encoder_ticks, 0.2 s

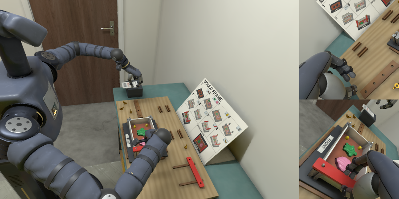R joints 68 44 -77 93 103 -60 -51, 519 -114 98, 2 3 -100, 0 100 3, 19, tips 15 31 124, 24 64 125, 6 64 125, -10 43 56, -21 39 56. L joints 60 70 -58 117 63 -66 34, 520 296 183, 0 0 -100, -98 22 0, 13, tips 15 -33 124, 24 -61 125, 6 -61 125, -10 -40 66, -21 -39 60. Torso joints 709. Base. Camera 328 -667 847, 23 75 -62, 97 -24 7
2826,2547,1170,3103,3216,1362,1468,19,15,31,124,24,64,125,6,64,125,-10,43,56,-21,39,56,2735,2849,1387,3380,2770,1295,2434,13,15,-33,124,24,-61,125,6,-61,125,-10,-40,66,-21,-39,60,709,0,0,2048

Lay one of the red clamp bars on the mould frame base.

2825,2549,1170,3109,3214,1364,1472,4,17,51,118,23,54,122,5,54,120,-10,43,56,-20,39,56,2735,2850,1387,3381,2770,1296,2434,13,15,-33,124,24,-61,125,6,-60,125,-10,-41,66,-21,-39,60,709,0,0,2048
